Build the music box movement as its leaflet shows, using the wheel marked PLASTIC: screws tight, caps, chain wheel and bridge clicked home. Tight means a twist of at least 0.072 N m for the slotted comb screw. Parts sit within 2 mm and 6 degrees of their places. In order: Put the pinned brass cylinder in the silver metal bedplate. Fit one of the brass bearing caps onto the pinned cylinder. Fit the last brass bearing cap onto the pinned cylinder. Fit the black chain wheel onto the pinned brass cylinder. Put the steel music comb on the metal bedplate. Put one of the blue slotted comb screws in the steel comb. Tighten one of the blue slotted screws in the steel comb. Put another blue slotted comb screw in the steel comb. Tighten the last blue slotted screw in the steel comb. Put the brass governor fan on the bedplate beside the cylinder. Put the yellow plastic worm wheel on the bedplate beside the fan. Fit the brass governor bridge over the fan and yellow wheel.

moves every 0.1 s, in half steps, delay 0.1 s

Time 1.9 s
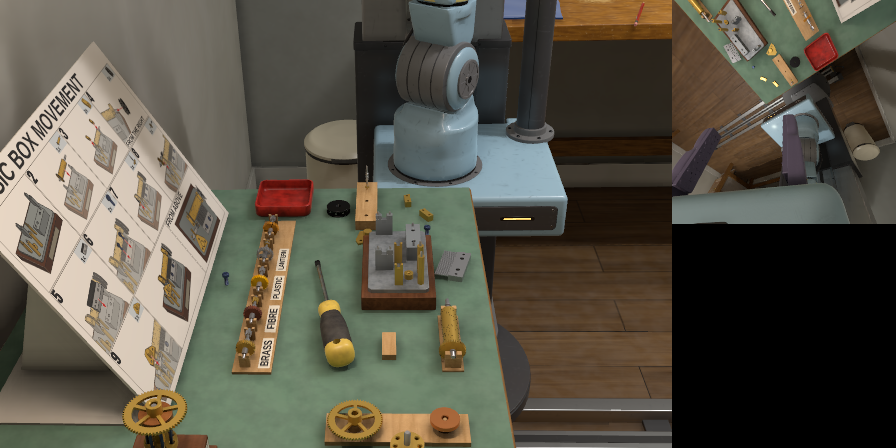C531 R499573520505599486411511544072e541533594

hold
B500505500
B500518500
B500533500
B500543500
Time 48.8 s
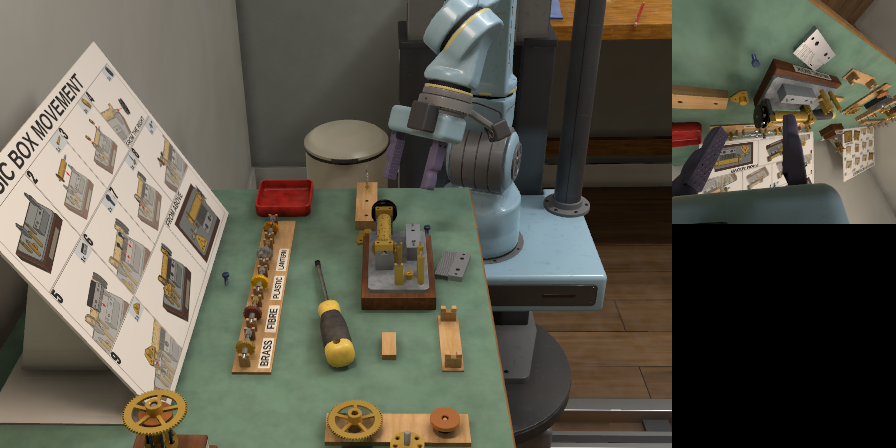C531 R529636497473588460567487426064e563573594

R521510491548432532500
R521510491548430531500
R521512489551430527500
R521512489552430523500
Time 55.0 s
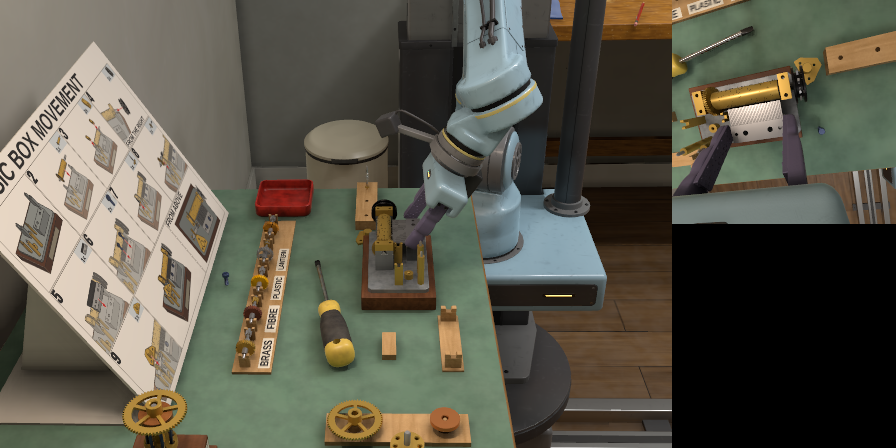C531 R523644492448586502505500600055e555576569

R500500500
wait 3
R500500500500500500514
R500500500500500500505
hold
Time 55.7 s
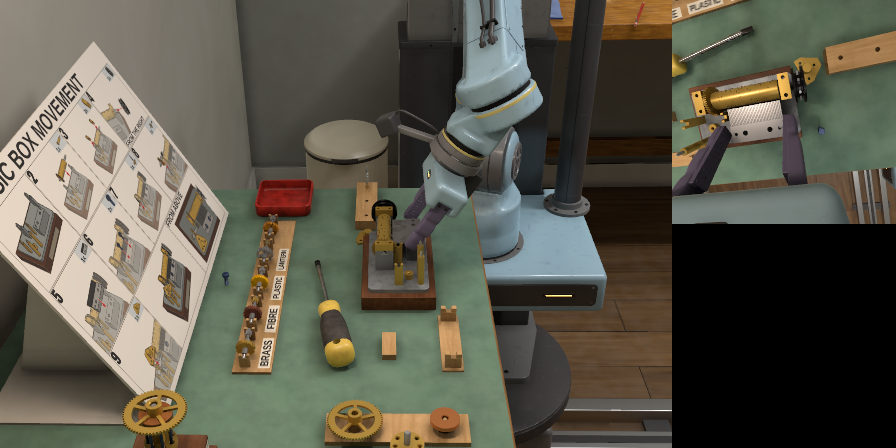C531 R523644492449586502505500600064e555577569

hold
R500496500
R500488502
R503478511500500494460
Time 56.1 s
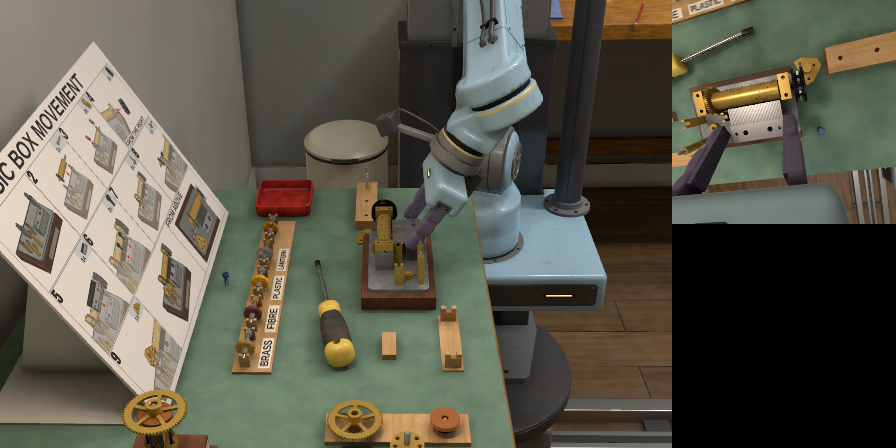C531 R523643492449586502505500600061e555576569

R513466530498500475460
R524474543499500456460
R530512547499500440500
R529544540498500435500
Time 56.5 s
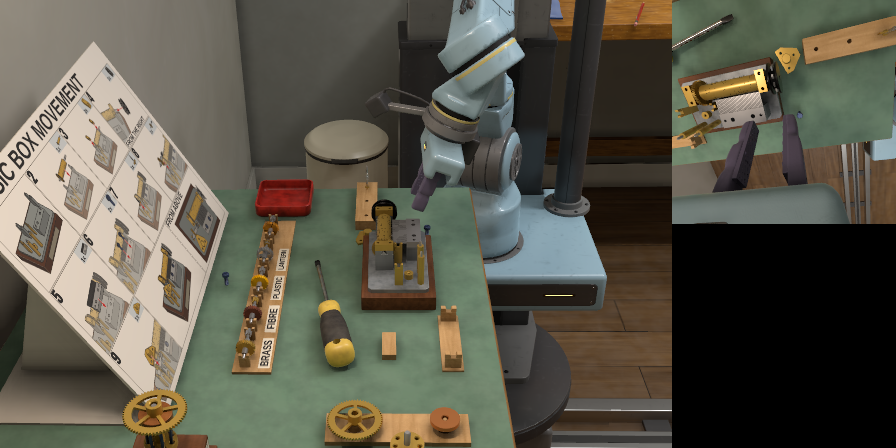C531 R527639499470595501504500600021e556575576

R518546525497502454500
R510536511499502473500
R501520502499500487500
R500506500
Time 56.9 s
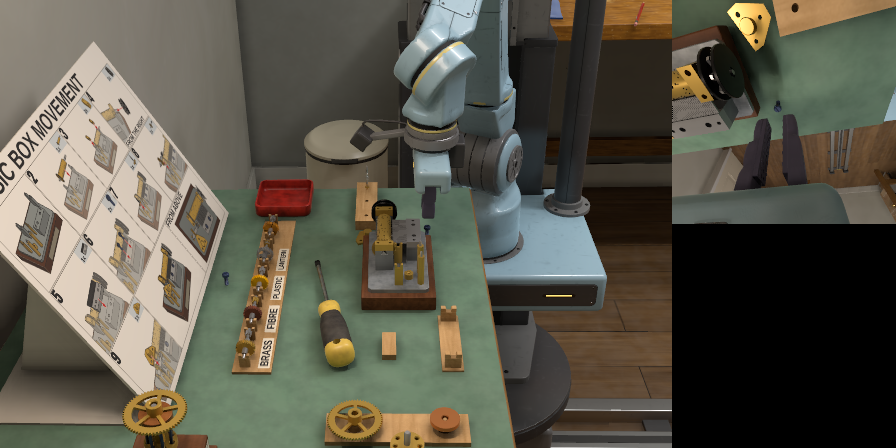C531 R530647504499600500505500600014e555574578

hold
hold
R500506500
R500512500
R500520498
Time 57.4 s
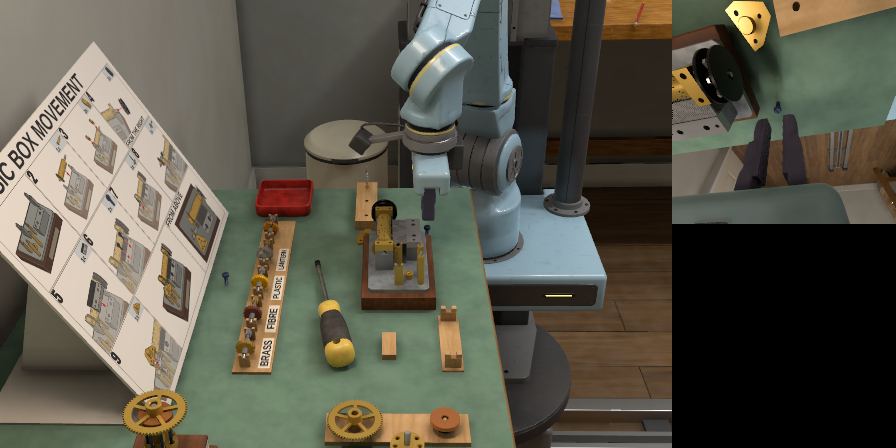C531 R530648504500600500504500600014e555575578

R502524499
R502520499
R500512498
R500508498
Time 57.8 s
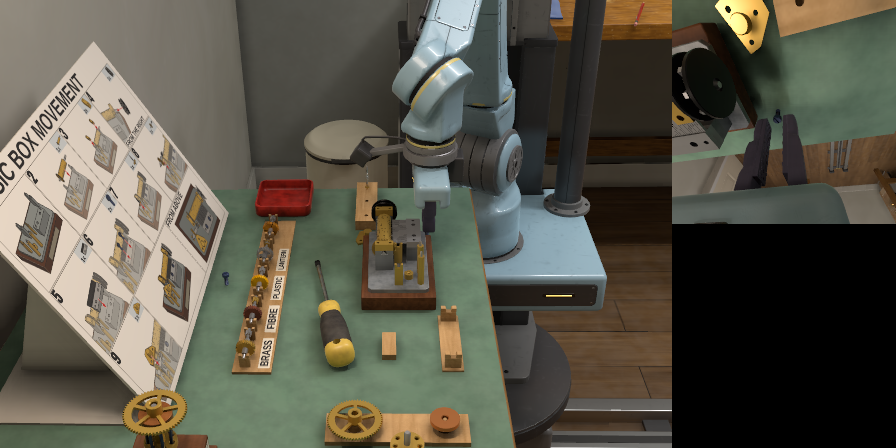C531 R530652503500600500504500600014e554575577

R500504498
hold
R499500498500500500486
hold
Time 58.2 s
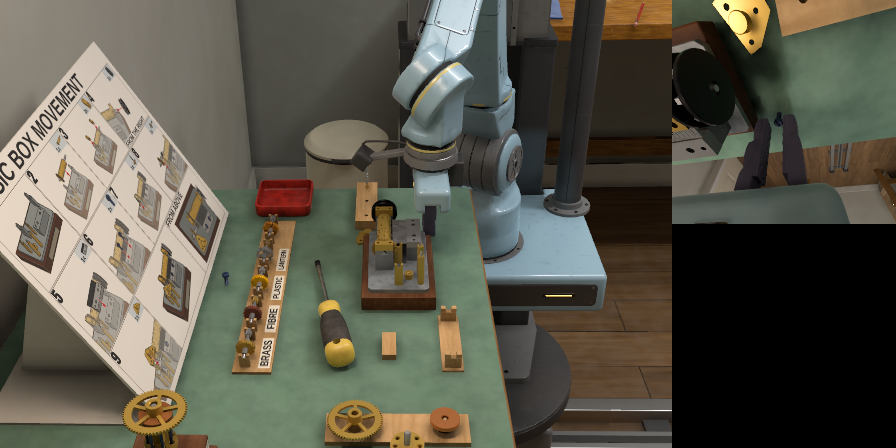C531 R530653503500600500505500600014e553575576

hold
hold
hold
hold
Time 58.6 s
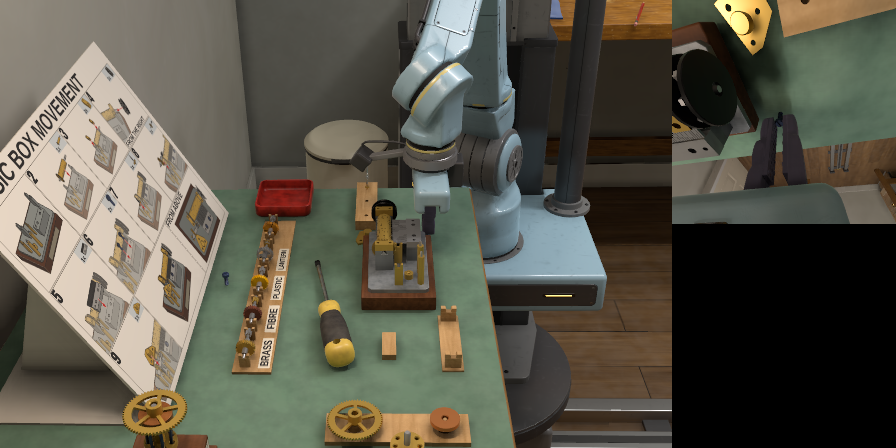C531 R530653503500600500505500600008e553575576

hold
hold
R500484500
R500464500500498500500
R500434500500490500500
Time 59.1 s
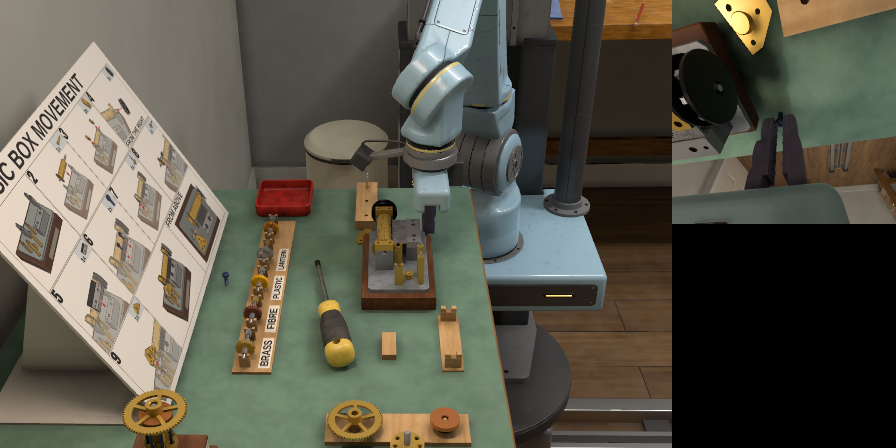C531 R530652503500600500504500600008e554575576

R497408495500482500500
R495392486500476500500
R490398473502472499500
R482438448502468499500
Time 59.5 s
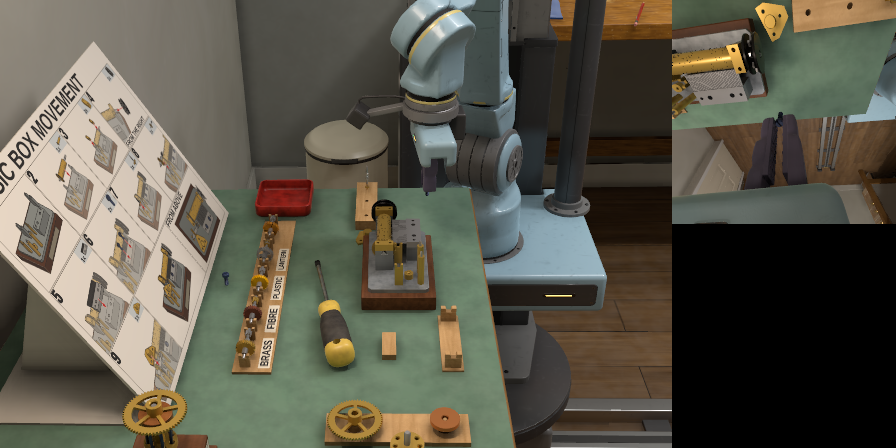C531 R530634502500600499492501600008e555574579

R473484425502468500500
R473536425500472500500
R480568441500476500500
R489564462500484500500
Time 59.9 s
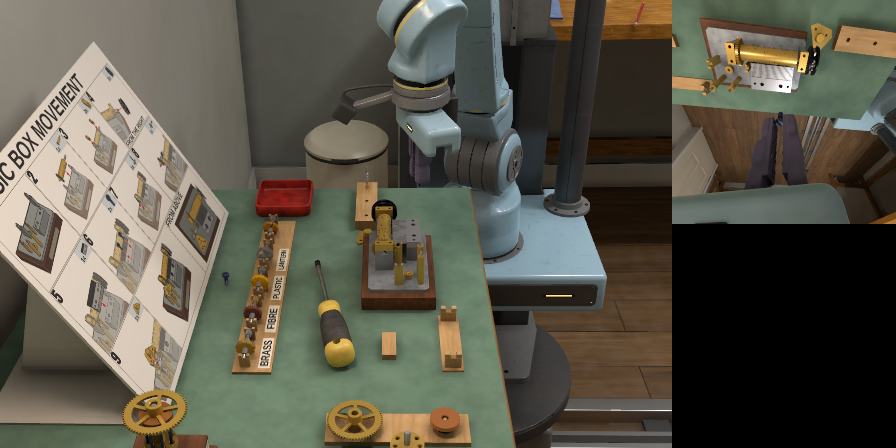C531 R525628488500600500470500595008e548578566

R495546480500492500500
R497522495498496500500
hold
hold
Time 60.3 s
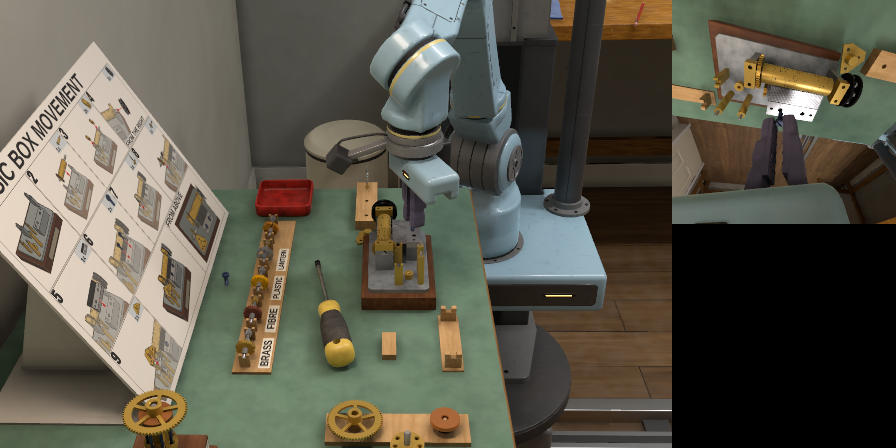C531 R523638483500600500462500593008e545580561

hold
R502504500496500501500
R504508501494500500500
R504508501496500501500
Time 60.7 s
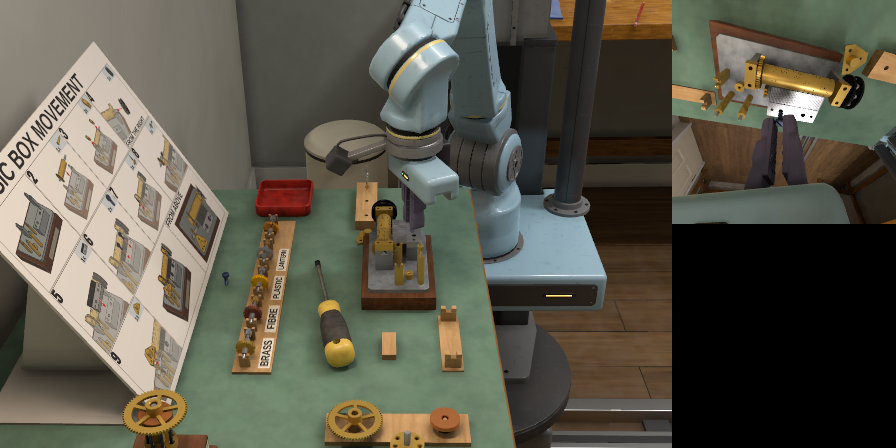C531 R524639483500600498462502592008e545580562

R500508500
R500508500
R500508500
R500510500
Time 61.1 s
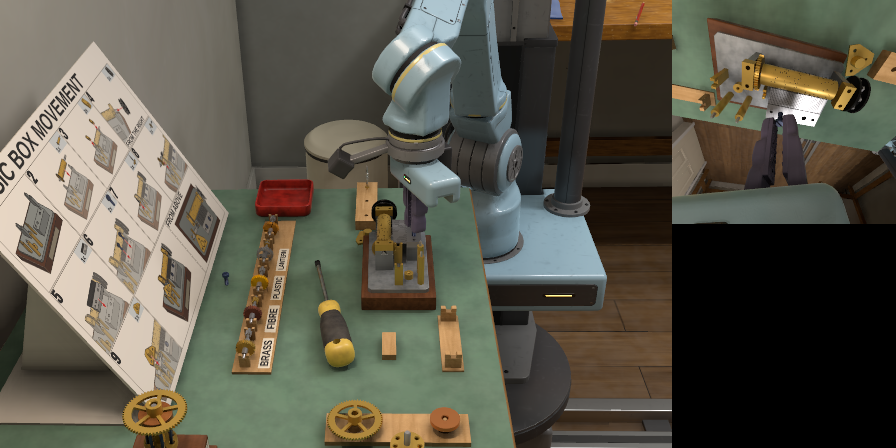C531 R524641483500600496462503592008e546580563

R500508500
R500508500
R500506500
hold
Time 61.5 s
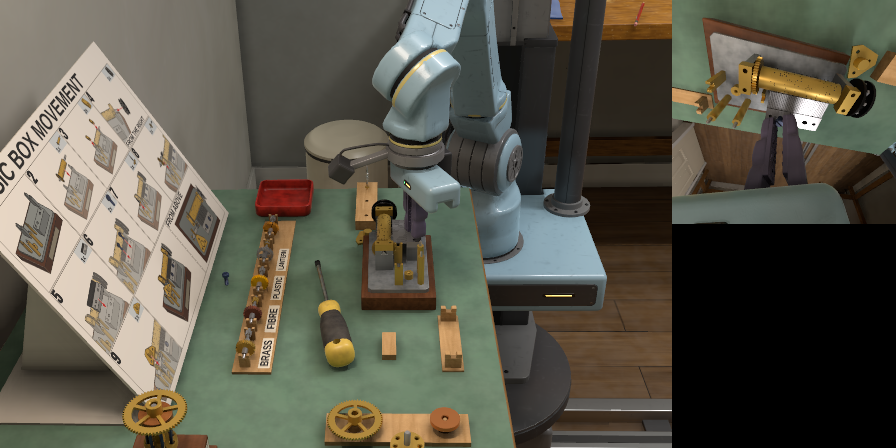C531 R524642483500600496462503592008e545580562

hold
R502502500500542500500
R502502499500582500500
R502504499500594500500
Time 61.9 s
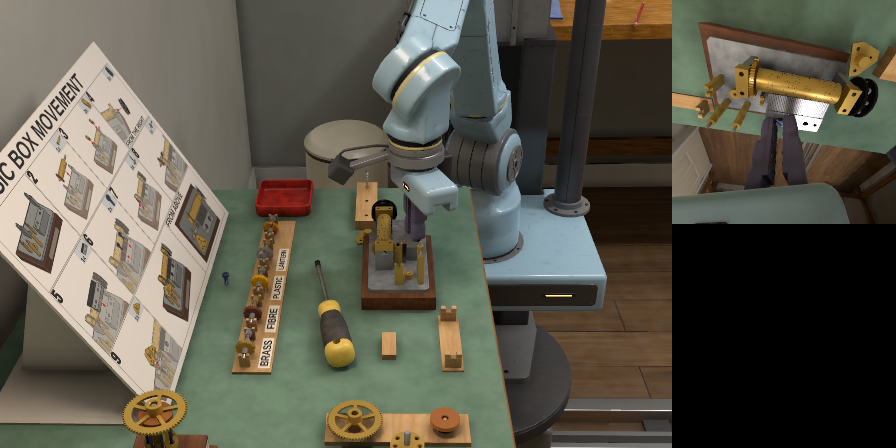C531 R524643483499600497474503597008e546580562

R502504499500596500500
R502504499500600500500
R502504499502600500500
R502504499502600500500
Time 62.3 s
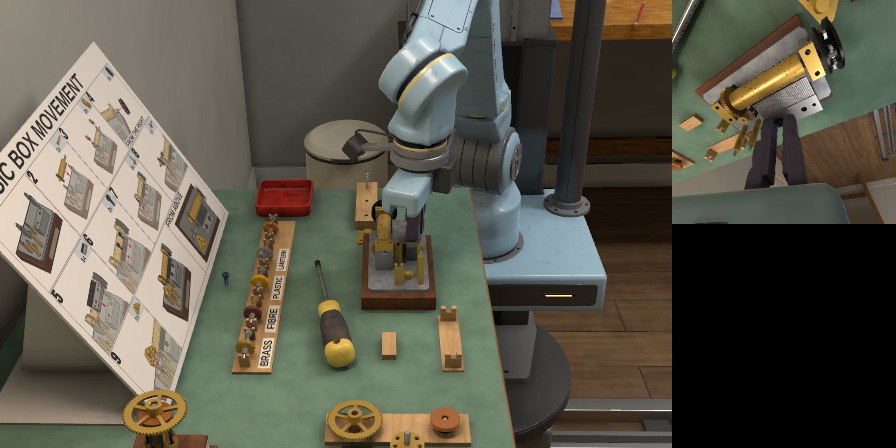C531 R525643483497600498545503589008e548580561

R500504498500602500500
R500504498500602500500
R500504498502602500500
R500504498502604499500
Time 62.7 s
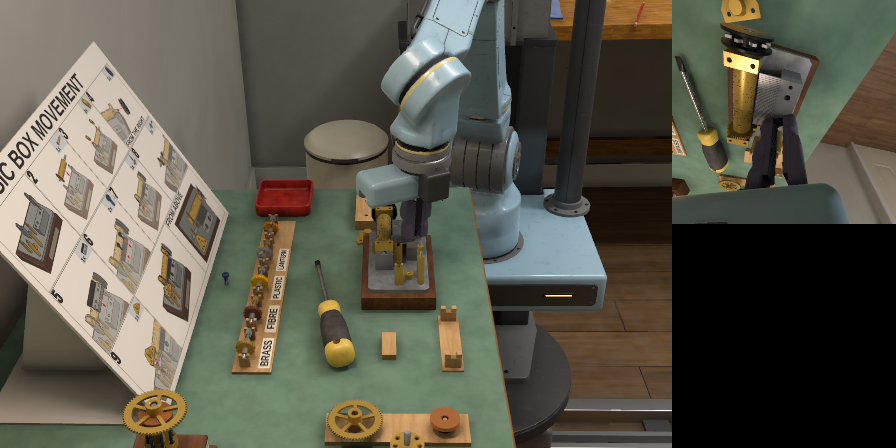C531 R525643482497600501594503533008e550580558

R500504498502606499500
R499504498502608500500
R499504498502608500500
R498504500500608500500
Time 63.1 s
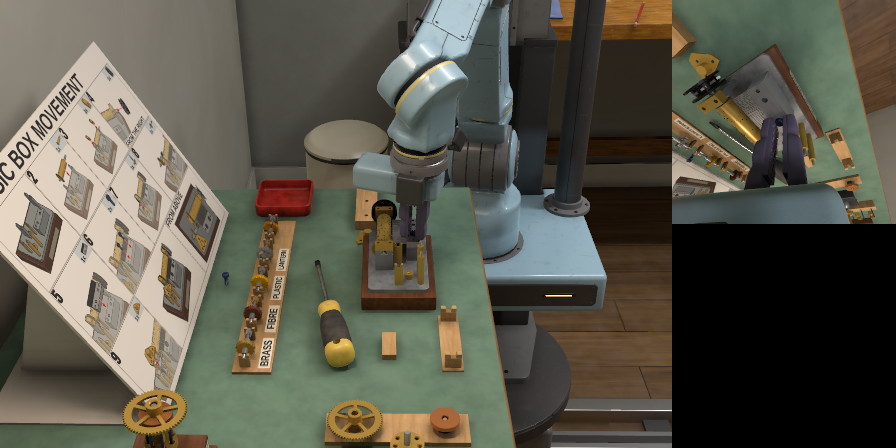C531 R525643481499600504590503456008e552581555

R498504500500606500500
R498504500500606498500
R498504500500608498500
R500504502500606500500
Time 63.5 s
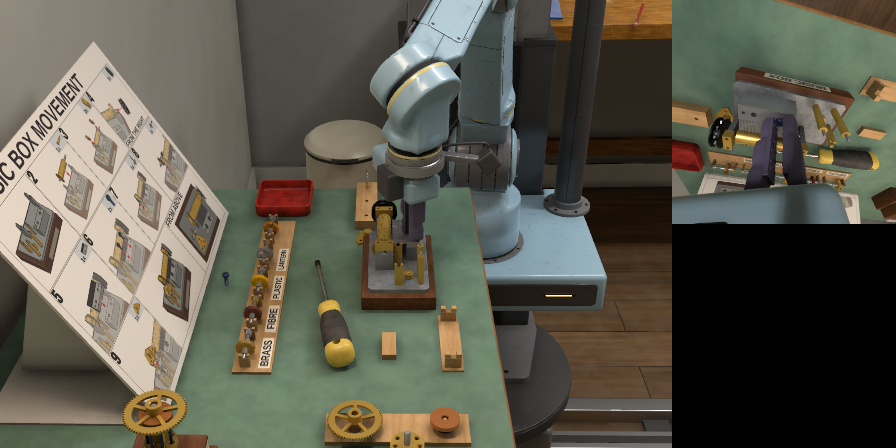C531 R524643481502600504529503404008e554582554

R500504502502606500500
R500504502500604498500
R500504502500604498500
R500504502500602500500
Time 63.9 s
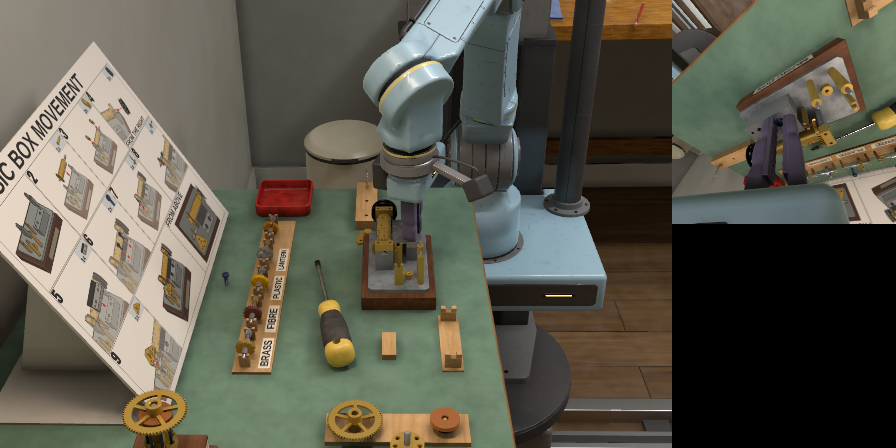C531 R523643481504600502452504412008e556582553

R501504502500602500500
R501504502500602500500
R501504502500602500500
R501504502500600500500e511498505
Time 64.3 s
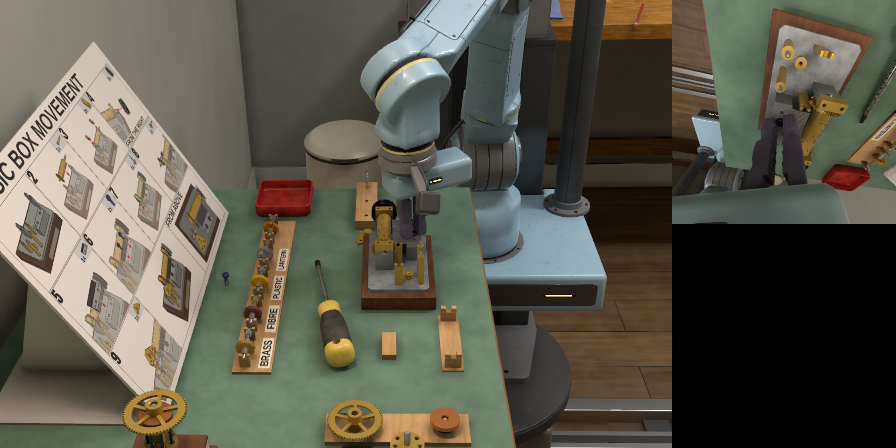C531 R523643482505600499404504471008e559582553

R501504502500572500500
R502504500500530500500
hold
hold
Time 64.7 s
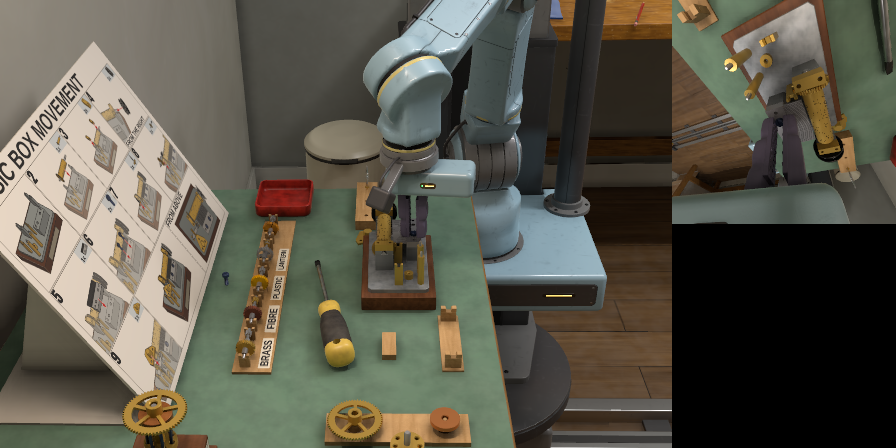C531 R523643482504600497402504522008e561581554

R498500500503500503514
R496498499507492506505
R497498497505456503500
R497500495502418500500
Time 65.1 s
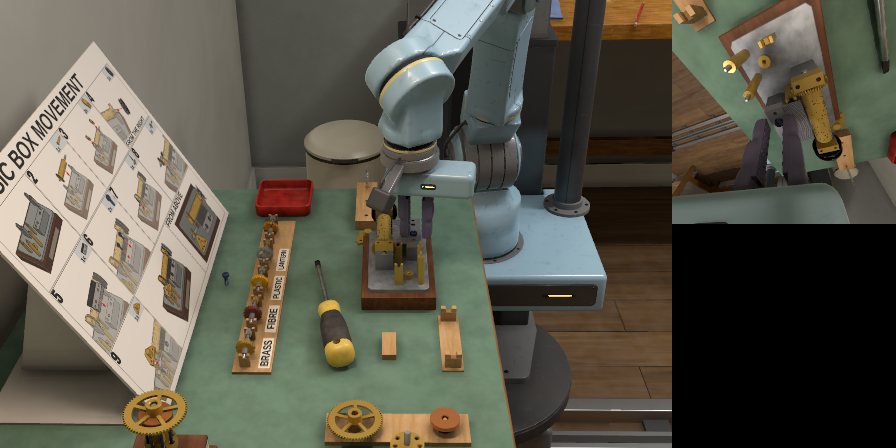C531 R523643482501600500402501520021e561582553

R500500494500400500500
R501500494498396500500
R503500495500394500500
R503500495500396500500
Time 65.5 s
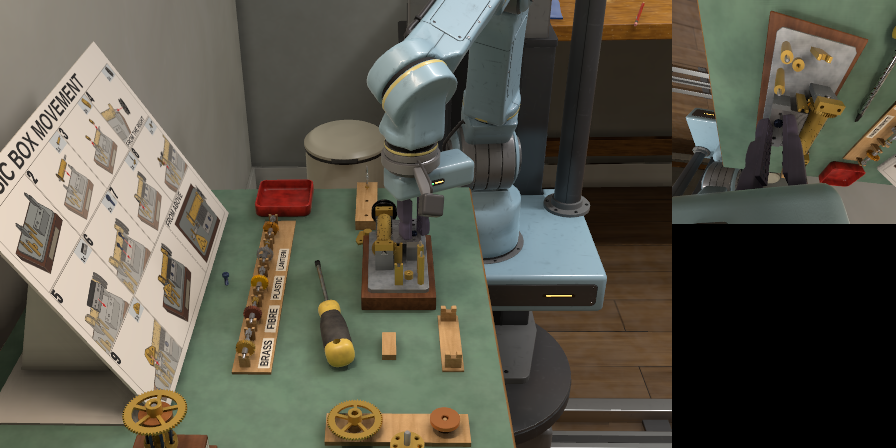C531 R523643481501600500412501452013e558582553

R505500495500396498500
R504500499500394498500
R506502500500394500500
R506500500500394500500
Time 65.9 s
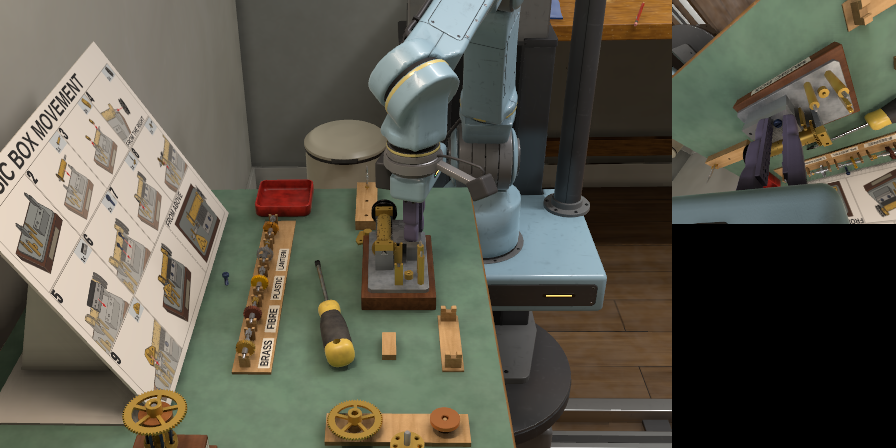C531 R524643480501600500473501404013e555582554

R506500500500396500500
R504500501500398500500
R503500503500396500500
R505500505500398500500
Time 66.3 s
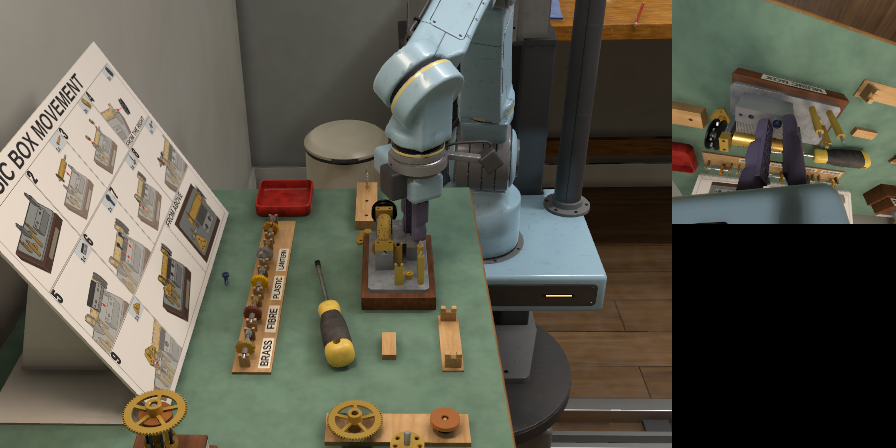C531 R525643480501600500550500413013e553581555

R505500505500400500500
R503500505500400500500
R501500504500398500500
R500500506498398500500
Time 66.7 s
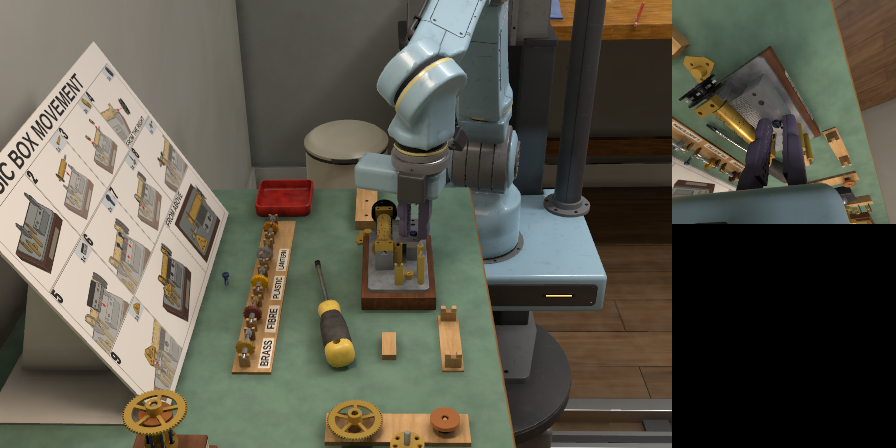C531 R526643481501600501596499474013e551581557

R499500506500398500500
R497500505500398500500
R497500503500400500500
R497500505500400500500
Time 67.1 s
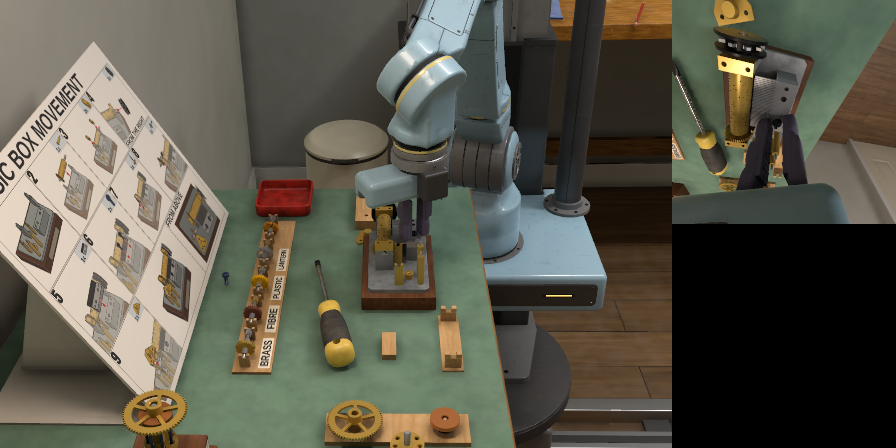C531 R525643483501600501587499549013e549580559

R497500503500398500500
R495500503499398498500
R494500500499400498500
R494500499500398500500
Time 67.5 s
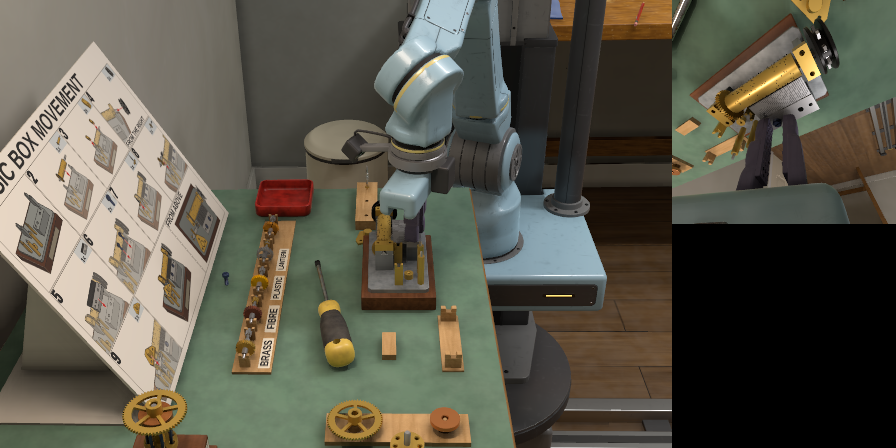C531 R525643483501600500529499596013e547580560

R497500497500400500487
R496500499500434500500
R498500500500474500500
hold
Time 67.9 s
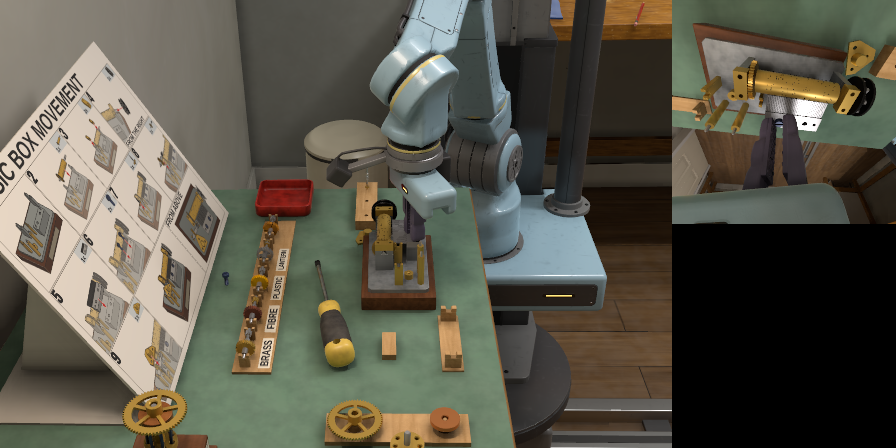C531 R524643483501600500464500593009e544580561

R500500500500504500500
R500500500500536500500
R502500500500576500500
R502500500500596500500
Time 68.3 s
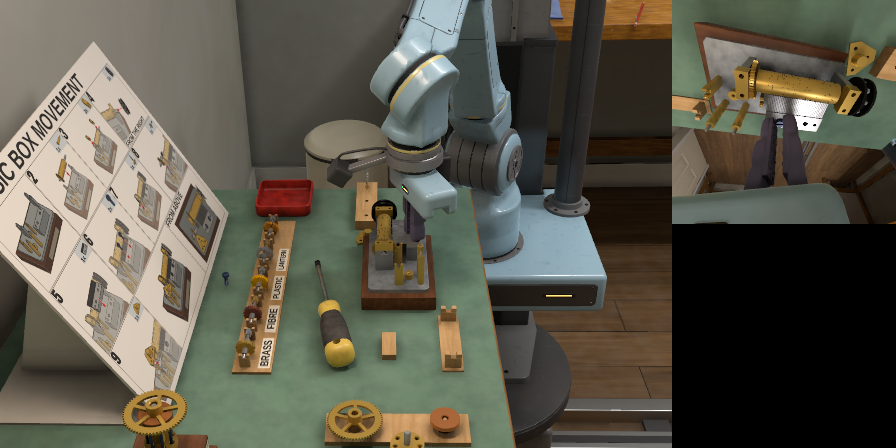C531 R524643483501600500472500596008e545580560

R502500499500602500500
R502500499500602500500
R502500499502600500500
R502500499502600500500
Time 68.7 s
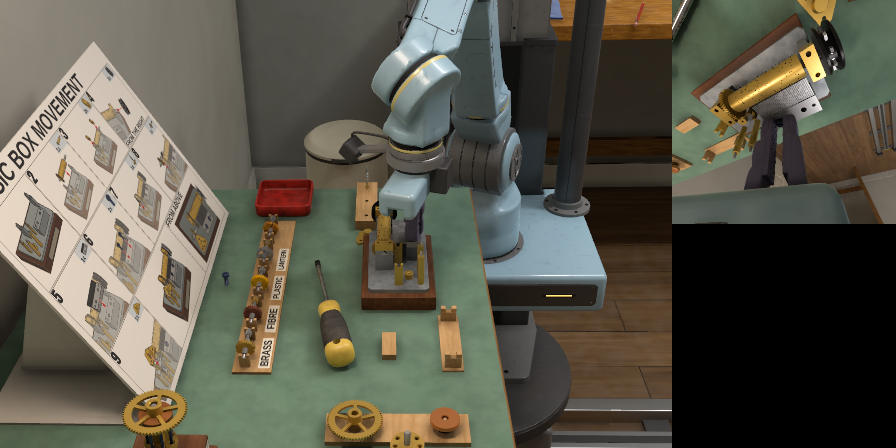C531 R524643483501600500545499589008e547580560

R502500499502602500500
R502500499502602500500
R500500498502602500500
R500500498502602500500
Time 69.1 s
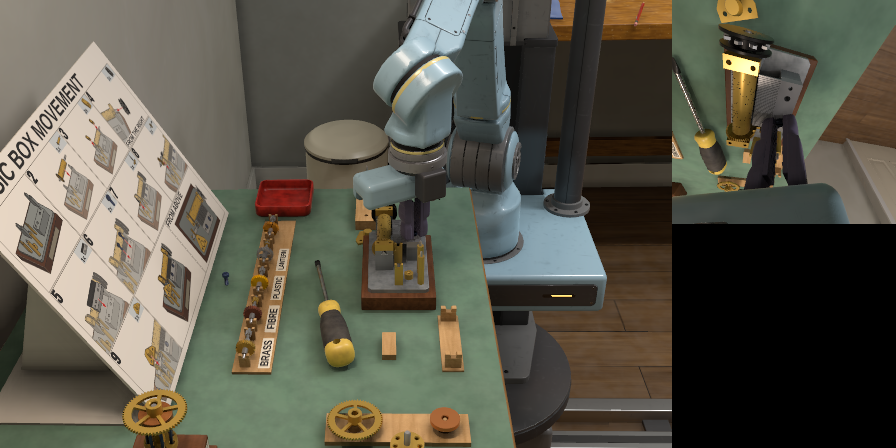C531 R525643482501600500594499533008e549580559

R500500498502600500500
R500500498502602500500
R500500498502600500500
R500500498500602500500
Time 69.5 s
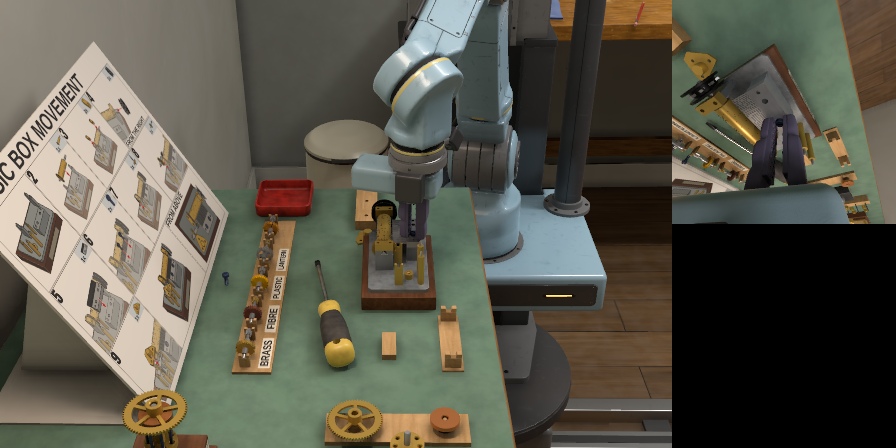C531 R525643481501600500591499458008e552581557

R499500498500602500500
R498500500500604500500
R498500500500604500500
R498498500500604498500
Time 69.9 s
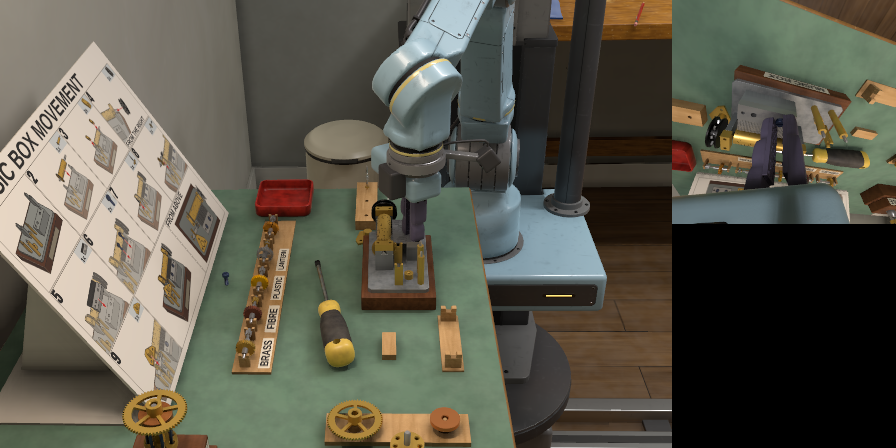C531 R524643481501600500535500406008e554581556

R498498500500606498500
R498498500500606500500
R500498502500606500500
R500498502500606500500
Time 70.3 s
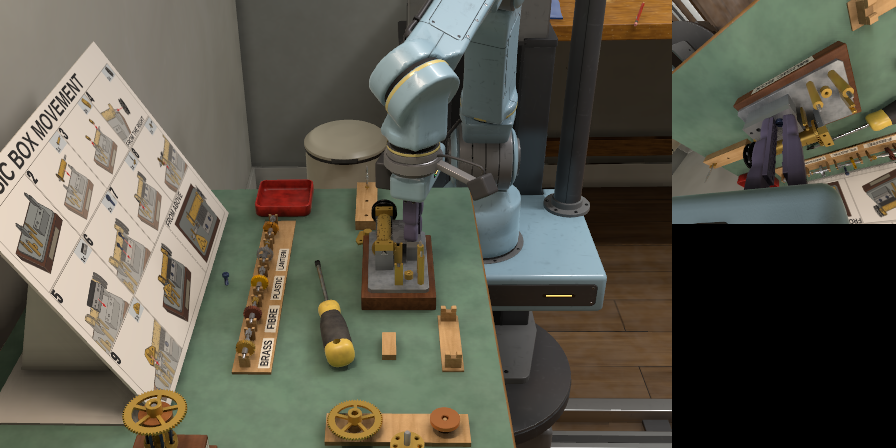C531 R523643481501600500456501410008e556582554

R500498502500604500500
R500498502500604500500
R500498502500606500500
R500498502500604500500
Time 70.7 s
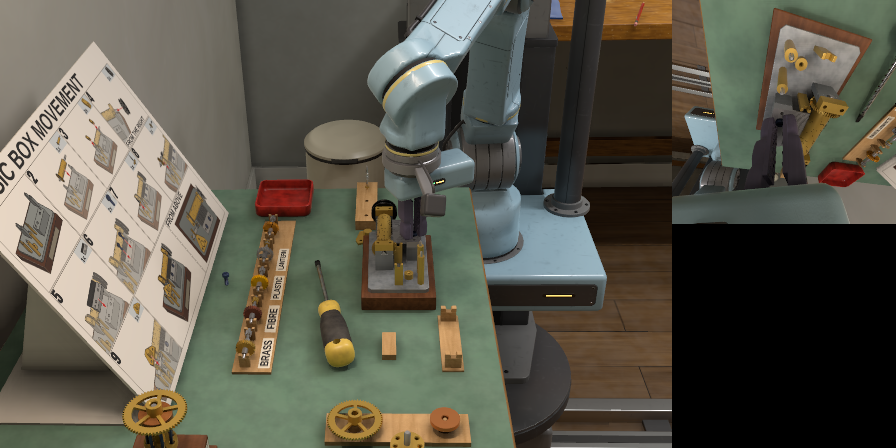C531 R523643482501600501405501469008e560582553

R500498502500574502500
R500498500498532501500
hold
hold
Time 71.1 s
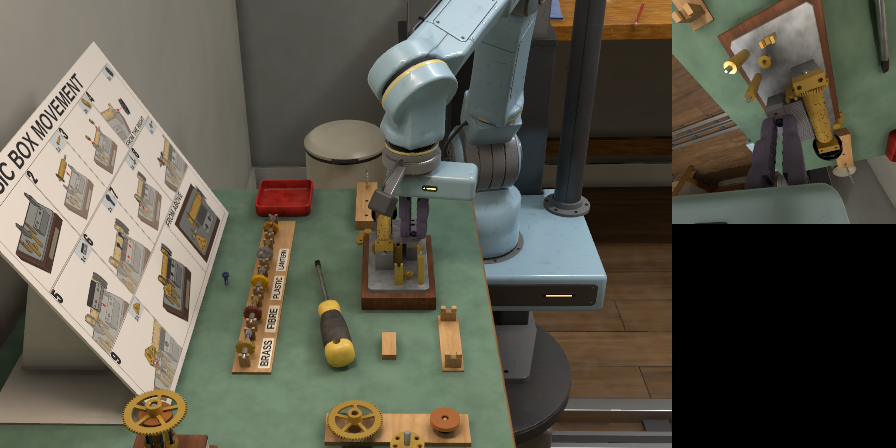C531 R523643482501600500402501522008e562582552

R498498500500498500515
R496498499500492500505
R497498497500456500500
R495498495500414500500
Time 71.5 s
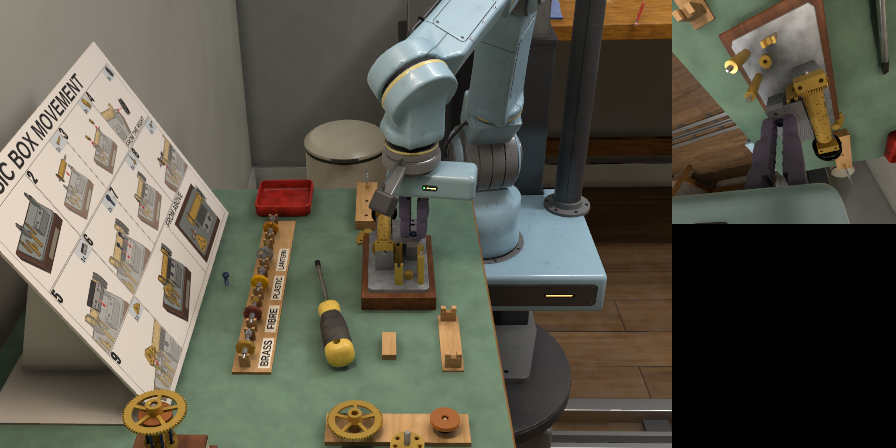C531 R523643482501600501401501516008e562582552

R498498493500394500500
R500500494500392500500
R503502495500392500500
R503500497500394498500
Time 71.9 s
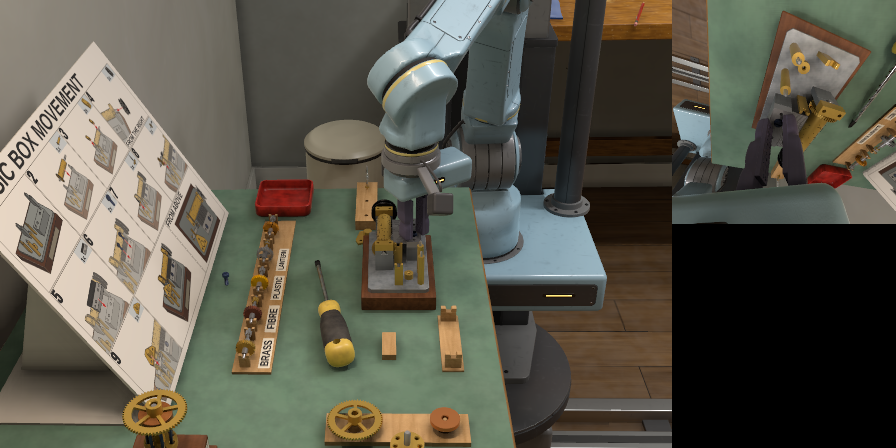C531 R523643481500600500418501442013e559582553

R505500497500394498500
R505500497500394500500
R507502498500394500500
R506500500500394500500
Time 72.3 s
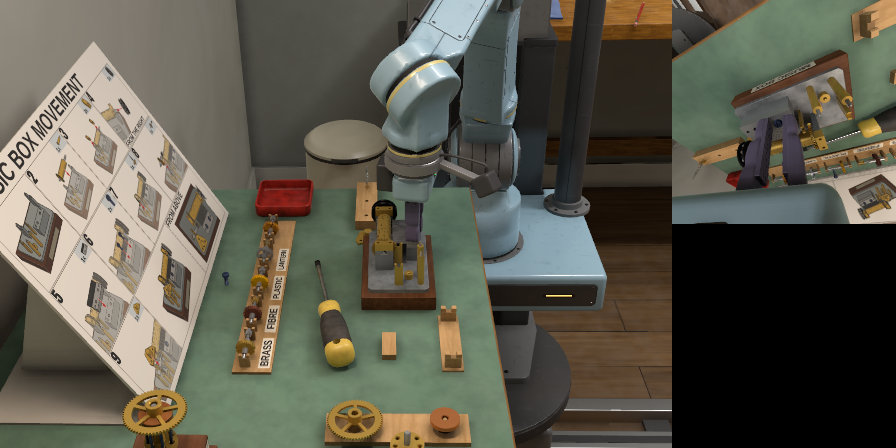C531 R524643480501600500485500401013e556582554

R506500501500396500500
R505500503500396500500
R503500503500398500500
R503500503500400500500
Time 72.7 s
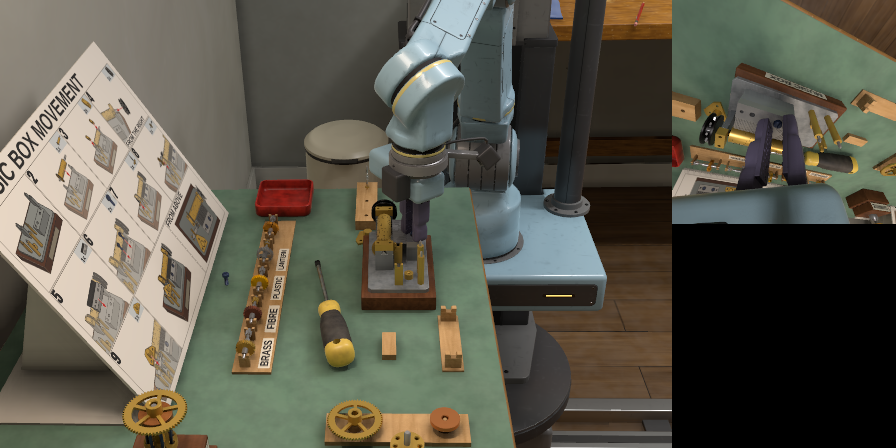C531 R525643481501600500561500420013e553581556

R503500503500400500500
R503500505500398500500
R502500507500398500500
R500500506500400500500
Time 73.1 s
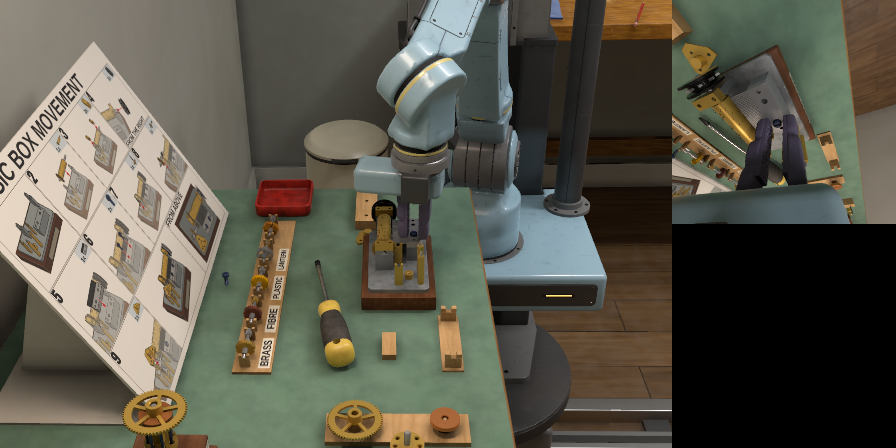C531 R525643482501600500599499485013e551581557

R499500506500398500500
R499500506500398500500
R499500506500398498500
R497500503500398498500
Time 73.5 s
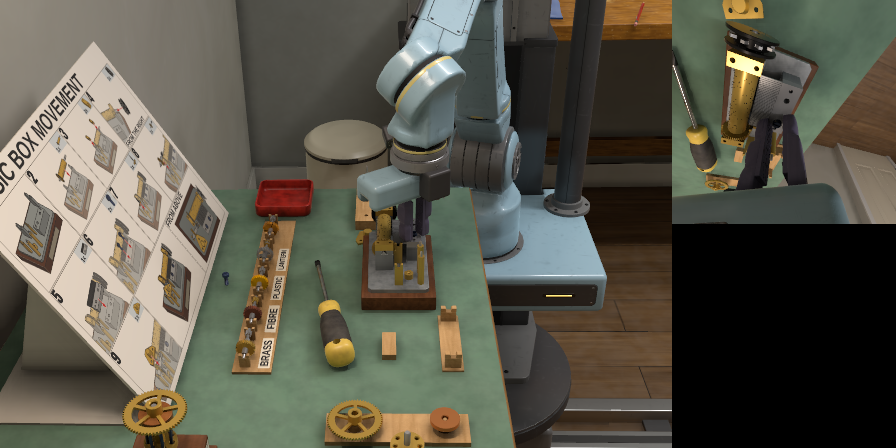C531 R525643483501600501581499558013e549580559

R493500502498398500500
R493500502498398500500
R496500501500400500500
R497500497500400500500
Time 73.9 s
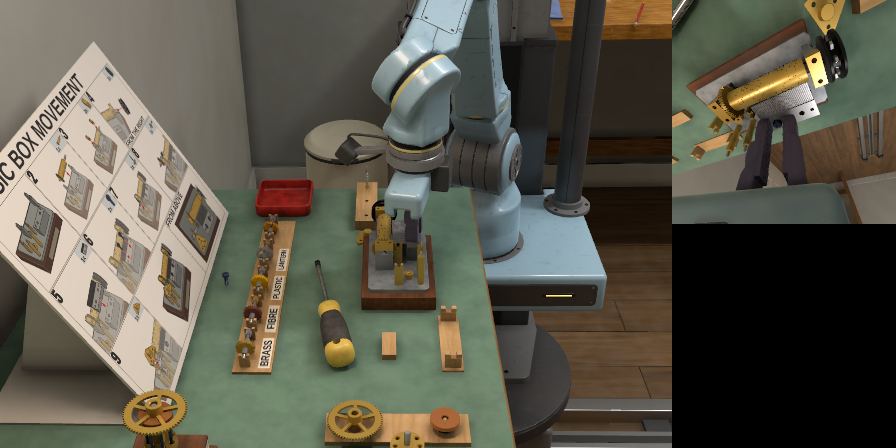C531 R524643484501600500517499598013e547580560

R495500497500404500487
R496500499500438500500
hold
hold
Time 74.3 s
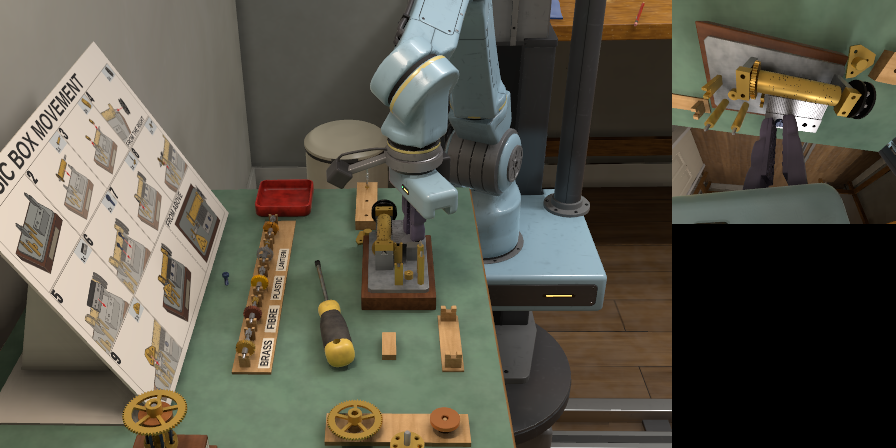C531 R523643483500600500462500593008e545580560

R500500500500504498500
R502500500500538498500
R504500501500580500500
R504500501500600502500
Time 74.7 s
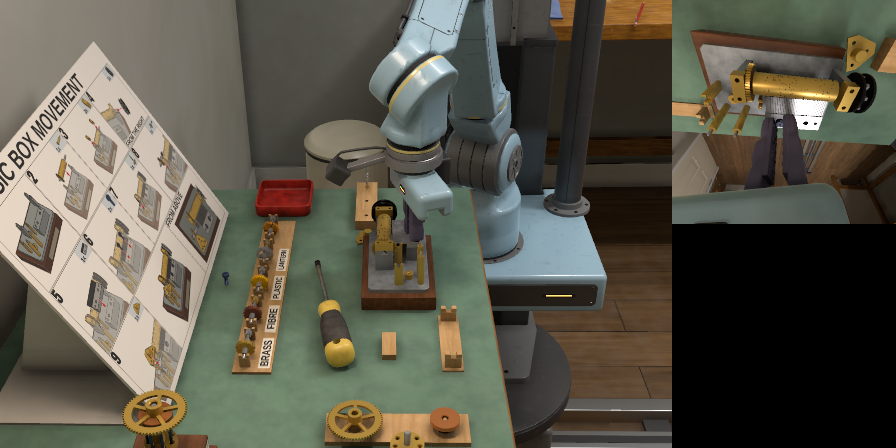C531 R524643483501600500481500598008e545581560

R504500499500602500500
R504500499500600500500
R504500499502600500500
R502500499502600500500
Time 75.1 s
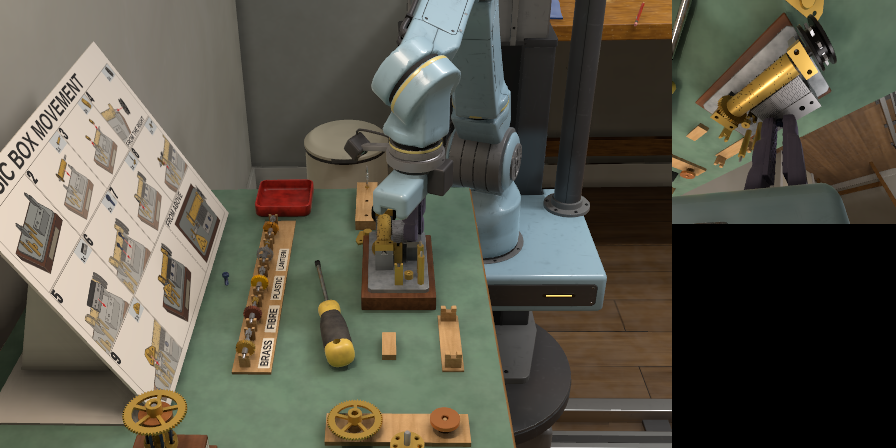C531 R524643483501600500555499583008e547580560

R503500497500602500500
R503500497500602500500
R503500497502602500500
R501500496502602500500
